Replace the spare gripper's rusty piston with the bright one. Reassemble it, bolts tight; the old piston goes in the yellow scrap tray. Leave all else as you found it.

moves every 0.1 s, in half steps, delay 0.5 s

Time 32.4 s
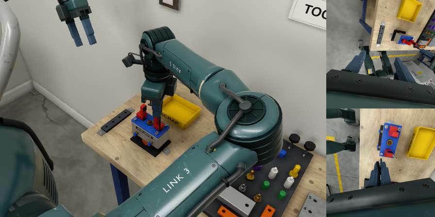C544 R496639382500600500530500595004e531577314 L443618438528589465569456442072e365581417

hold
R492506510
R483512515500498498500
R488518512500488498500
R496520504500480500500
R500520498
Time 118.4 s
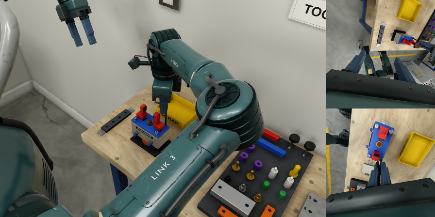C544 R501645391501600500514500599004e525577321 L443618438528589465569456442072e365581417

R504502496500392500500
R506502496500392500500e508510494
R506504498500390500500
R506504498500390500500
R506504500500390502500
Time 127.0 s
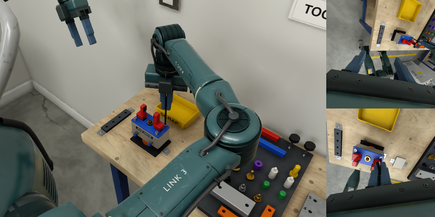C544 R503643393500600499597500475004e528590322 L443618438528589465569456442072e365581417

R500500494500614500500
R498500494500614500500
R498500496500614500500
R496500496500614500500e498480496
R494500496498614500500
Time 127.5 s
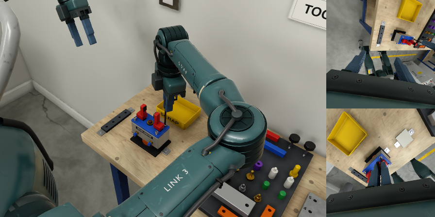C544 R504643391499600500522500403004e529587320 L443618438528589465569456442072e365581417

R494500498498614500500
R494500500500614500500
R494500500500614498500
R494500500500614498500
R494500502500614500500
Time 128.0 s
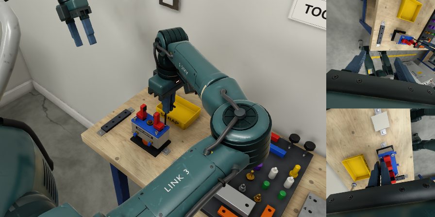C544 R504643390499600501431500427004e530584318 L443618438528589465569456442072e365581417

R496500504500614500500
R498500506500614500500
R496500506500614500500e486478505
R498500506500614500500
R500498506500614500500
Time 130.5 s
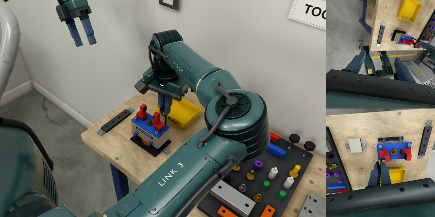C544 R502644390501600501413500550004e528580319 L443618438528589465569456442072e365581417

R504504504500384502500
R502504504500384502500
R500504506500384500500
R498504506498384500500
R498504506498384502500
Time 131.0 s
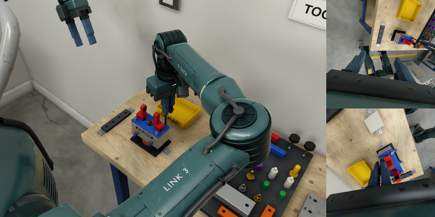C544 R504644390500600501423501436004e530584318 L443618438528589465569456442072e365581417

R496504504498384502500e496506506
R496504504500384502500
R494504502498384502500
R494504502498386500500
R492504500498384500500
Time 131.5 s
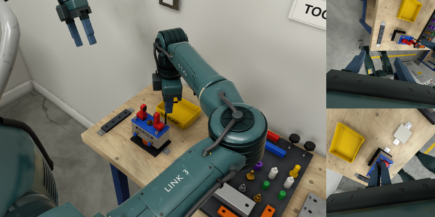C544 R504644392500600500523500403004e530588320 L443618438528589465569456442072e365581417

R494502498498394500500
R496496498498440502500
R500490498498498502500
R502488498498554500500
R504492498500594498500
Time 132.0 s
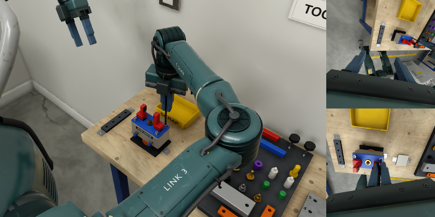C544 R503644393500600500594500466004e528590321 L443618438528589465569456442072e365581417

R506498498500612500500e502486494
R506500498500614500500
R506500496500614500500
R502500494500614500500
R502500494500614500500
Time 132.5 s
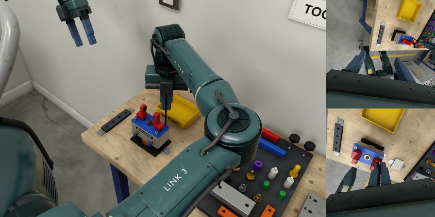C544 R503642393500600499599500486004e528590322 L443618438528589465569456442072e365581417

R502500494500614498500
R500500494500614500500
R498500494500614500500
R498500494500614500500e500482494
R496500496500614500500
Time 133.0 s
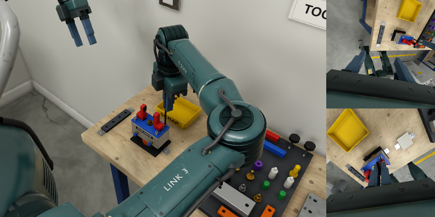C544 R504642392499600499533500406004e529587320 L443618438528589465569456442072e365581417

R494500498500614500500
R494500498500614500500
R494500498500614500500
R494500500498614500500
R494500502498614500500
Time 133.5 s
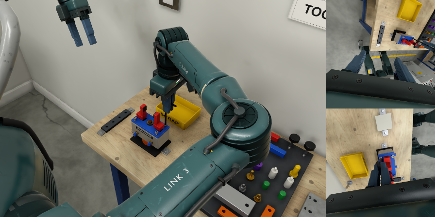C544 R504643390499600501440500420004e530584318 L443618438528589465569456442072e365581417

R494500504500614498500e488478504
R494500504500614498500
R496498504500614500500
R498500506500614500500
R500500506500614500500
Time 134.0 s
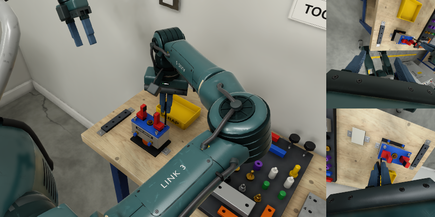C544 R502643390500600501404500527004e529581318 L443618438528589465569456442072e365581417

R500500506500614500500
R500500506500606500500
R500506504500566500500
R500512502500524500500
R500510500
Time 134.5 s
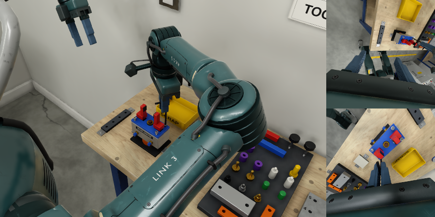C544 R501643391501600500479500598004e526576320 L443618438528589465569456442072e365581417

R500504500
hold
hold
R500502498500450500500e504502496
R500502494500402500500
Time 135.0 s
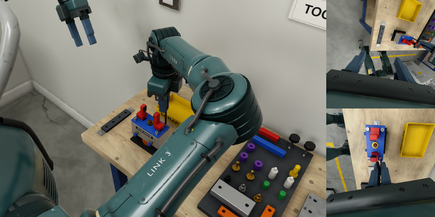C544 R501644392501600500541500591004e523574321 L443618438528589465569456442072e365581417

R500502492500386500500
R502502494500384500500
R502502494500384500500
R504504494500384500500
R506504496500384502500
R506504496500384502500e508514498
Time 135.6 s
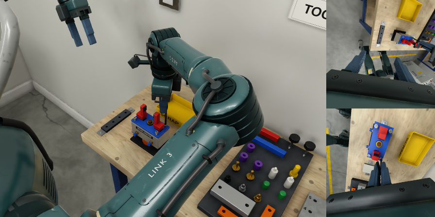C544 R501644391501600500505500600004e524575320 L443618438528589465569456442072e365581417

R506504498500384500500
R506504500500382500500
R506504500500382500500
R506504502500384502500
R504504504500384502500
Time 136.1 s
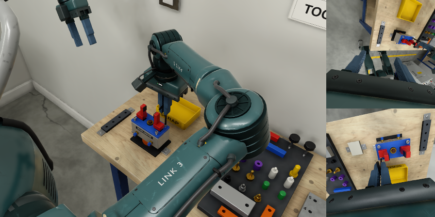C544 R502644390500600501413500550004e528580318 L443618438528589465569456442072e365581417

R504504504500384500500
R502504504500384500500e498508506
R500504506498384500500
R500504506498384500500
R498504504500384502500
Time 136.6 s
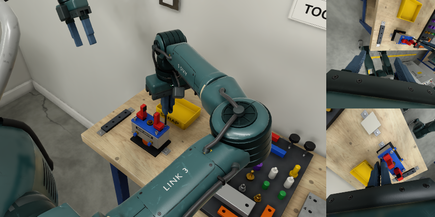C544 R503644390499600501417500445004e530584318 L443618438528589465569456442072e365581417

R496504504500382502500
R496504504498382500500
R494504502498384500500
R494504502498384502500e496502504
R494504500498384502500
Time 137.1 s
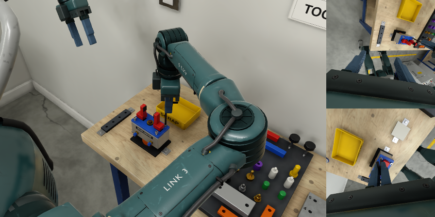C544 R504644392500600500511500401004e529587320 L443618438528589465569456442072e365581417

R494504498498394500500
R496496498498440500500
R500490498498496500500
R502488498498554500500
R504494498500594500500
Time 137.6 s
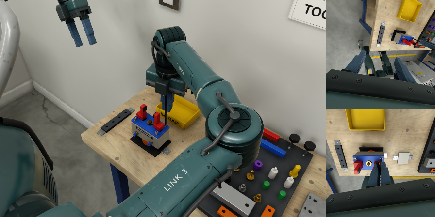C544 R503644393500600500590500456004e528589321 L443618438528589465569456442072e365581417

R506500498500610500500
R506500496500614500500
R504500496500614500500
R504500496500614500500
R502500496500614500500e502484492
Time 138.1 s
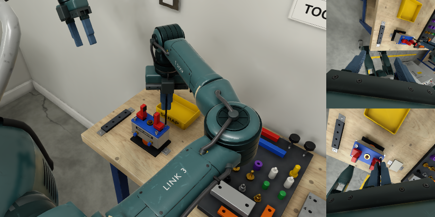C544 R502642393500600499600500495004e528589322 L443618438528589465569456442072e365581417

R502500494500614498500
R500498494500614498500
R498500494500614500500
R496500494500614500500
R496500494500614500500
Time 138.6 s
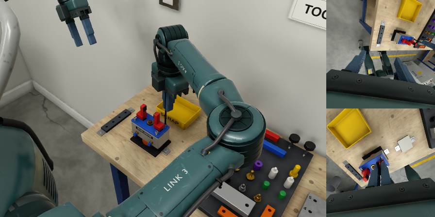C544 R504642392499600499543500410004e529587320 L443618438528589465569456442072e365581417

R496500496500614500500
R494500498500614500500
R494500500500614500500
R494500500500614500500e492478502
R494500502500614500500
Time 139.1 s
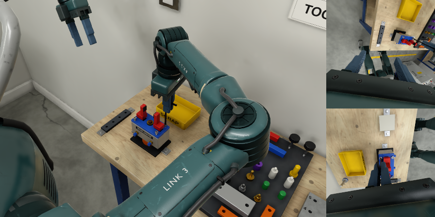C544 R504642390499600500440500420004e530584318 L443618438528589465569456442072e365581417

R492500504500614500500
R494500504500616500500
R496500504500614500500
R498498506500614500500
R498500506498614500500
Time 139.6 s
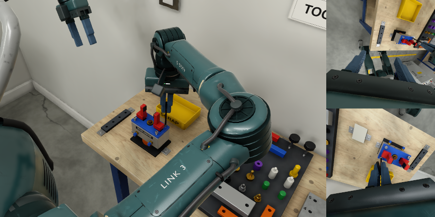C544 R502643390500600501401500516004e529580318 L443618438528589465569456442072e365581417

R500500506500614500500
R502500506500606500500e484480505
R502506504500566500500
R500510502500522500500
R500510500
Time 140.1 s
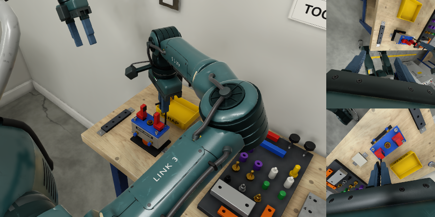C544 R501643391501600501469500595004e526575319 L443618438528589465569456442072e365581417

R500506500500500500500
R500502500
hold
R500502500500492500500
R500502498500452500500
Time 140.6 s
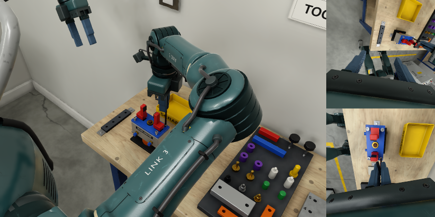C544 R501643392501600500540500592004e523572321 L443618438528589465569456442072e365581417

R500502494500410500500
R500502494500394500500
R502502494500390500500
R502502494500388502500
R504502494500390502500
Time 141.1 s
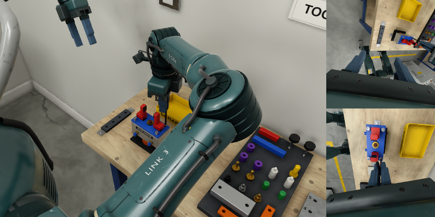C544 R501644392501600500534500594004e523573321 L443618438528589465569456442072e365581417

R504502496500390500500
R504504496500390500500e508512496
R506504498500390500500
R506504498500390500500
R506504500500390502500
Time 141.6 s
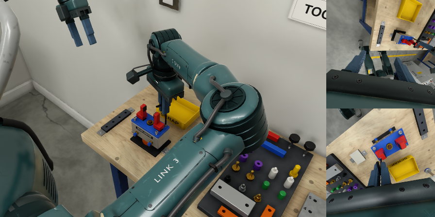C544 R501644390501600501446500584004e526577319 L443618438528589465569456442072e365581417

R506504500500390502500
R504504502500390500500
R504504504498390500500
R504504504498388500500e498510506
R502504504500388502500
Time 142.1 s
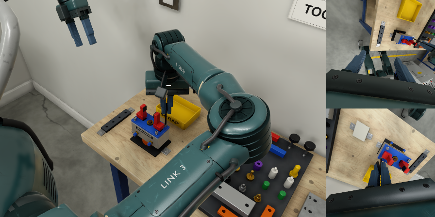C544 R503644390500600501401500485004e529581318 L443618438528589465569456442072e365581417

R500504504500390502500
R500504504498390500500
R498504504498390500500
R496504504498390500500
R496504504498390502500e494504508
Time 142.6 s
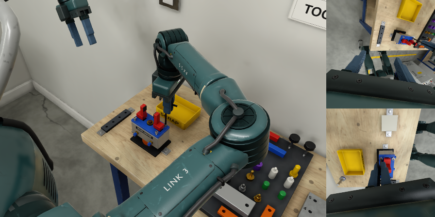C544 R504644391499600501464500407004e530585319 L443618438528589465569456442072e365581417

R496504502498390502500 L502502498500500500460
R494504502500390500500 L508508490502500502460
R494502500500398500500 L519514477506500504460
R496494500498444500500 L536526455510500508460
R500486498498492500500 L548536436514500513468
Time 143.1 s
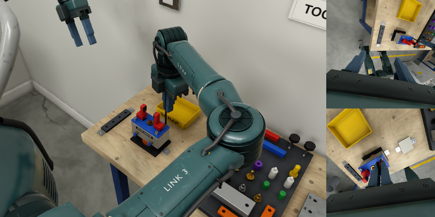C544 R504644392500600500563500423004e529588320 L443618438528589465569456442072e365581417

R506478492500508500500 L557542426516500513500e536480501
R515474487500508502500 L559544422518498513500
R529464473500512502500 L559544422518498513500
R546456460500518500500 L561544422516500513500
R560464444500520500500 L563546426515500515500e590478493
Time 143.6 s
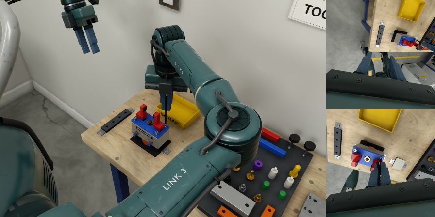C544 R503643393500600499599500488004e528589322 L449623431524593470571463440038e366581417

R568478434500520500500 L565552432517498515500e603478486
R571488431498520500500 L564556442518498513500
R571492431498520500500 L560556454516500511500
R566492434500520500500 L545544472510500508500
R560492442500518500500e520494437 L531526485506500504500
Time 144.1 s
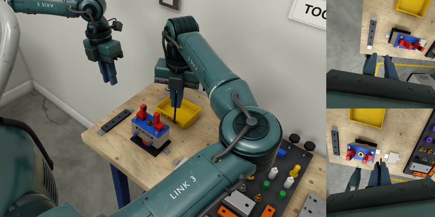C544 R511634386500600499597500476004e532585315 L465635409511598486575482436020e381576417

R542494458498512500500e512496456 L514512495
R525496475498508500500e507500474
R510500490 L498500500500500500500
R504500498
R500500500 L500500500
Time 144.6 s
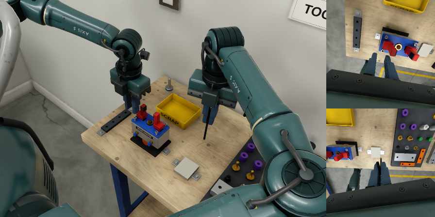C544 R529631369500600500591500459004e543585295 L480648397501600499577499436020e408574413

hold
hold
hold
L496506498500520500500
L494514498500538500500
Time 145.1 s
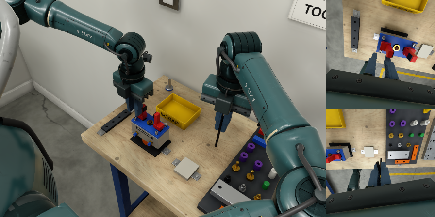C544 R535630362500600499588500453004e545584288 L481650396500600500577500436020e411575412

L492526498500538500500
L494534500500532500500
L498534502500518500500
L502528504500506500480
L502516502
hold
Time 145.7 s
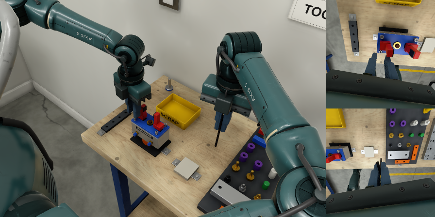C544 R535630362500600499588500453004e545584288 L481651396500600500566500425020e410576412

hold
hold
hold
hold
hold
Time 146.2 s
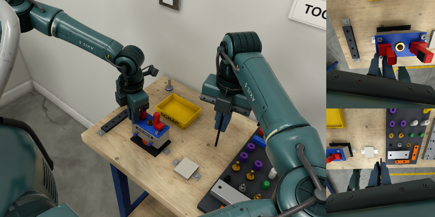C544 R535630362500600499588500453004e545584288 L480659396500600500554500416009e411581414

L502500500500468500500e504488494
L502498498500438500500
L502496498502430500500
L502496498502436500500
L502492500500460500500
L500490500
hold
L500498500
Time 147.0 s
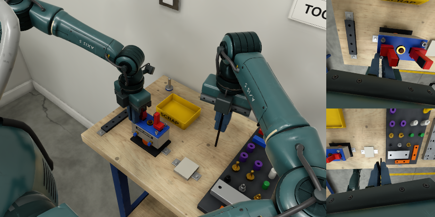C544 R535630362500600499588500453004e545584288 L481659396500600500572500431008e412579413

hold
hold
L498488498500504500500
L492478502500512500500
L469482519500528500500
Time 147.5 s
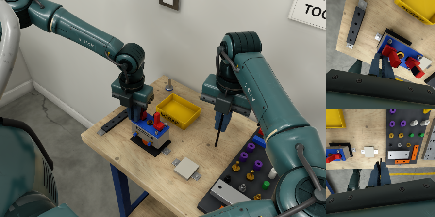C544 R535630362500600499588500453004e545584288 L481657396500600500590500457008e412577412

L445492538500538500500e439496520
L432504552498528500500e427502521
L430518555498512500500e427510519
L440540550
L455558538
L473570523
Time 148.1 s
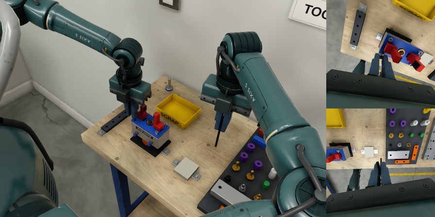C544 R536630362500600499588500453004e545584288 L478654397500600500585500447008e408576413

L490570510
L496554502
L500532498
L500516500
hold
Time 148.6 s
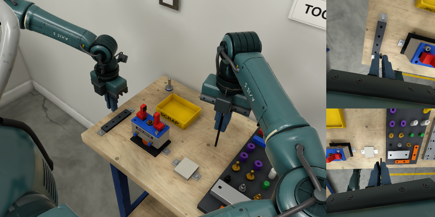C544 R535630362500600499588500453004e545584288 L461662411500600499577499436008e391580418

L500500500
hold
hold
hold
L500504500
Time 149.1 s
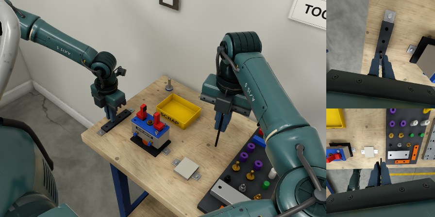C544 R535630362500600499588500453004e545584288 L460674412500600500577500436008e392587420

L500508502502502500500
L500510502
L500510500
L500512498
L500514498
L500510500
hold
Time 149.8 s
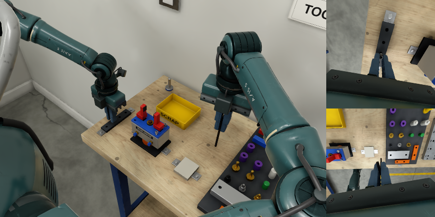C544 R535630362500600499588500453004e545584288 L460675412500600501576500435008e393587420

hold
L500500500500500500512
hold
hold
hold
